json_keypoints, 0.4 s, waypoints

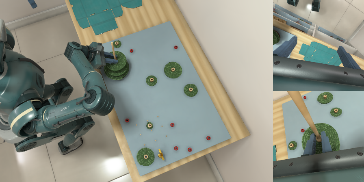R 464 -137 132, 70 -30 -64, -40 -92 0, 16. L 287 209 345, 0 0 -100, 0 100 0, 110. Base. Camera 259 -613 1116, 19 27 -94, 82 -58 0
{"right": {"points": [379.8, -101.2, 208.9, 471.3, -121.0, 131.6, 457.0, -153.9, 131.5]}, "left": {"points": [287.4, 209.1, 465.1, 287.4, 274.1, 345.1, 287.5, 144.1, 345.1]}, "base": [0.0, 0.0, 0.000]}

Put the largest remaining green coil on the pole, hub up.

{"right": {"points": [379.3, -101.4, 186.7, 467.6, -128.2, 109.3, 459.5, -146.9, 109.2]}, "left": {"points": [287.4, 209.2, 464.9, 287.4, 274.1, 344.9, 287.5, 144.1, 345.0]}, "base": [-0.2, 0.1, 0.000]}
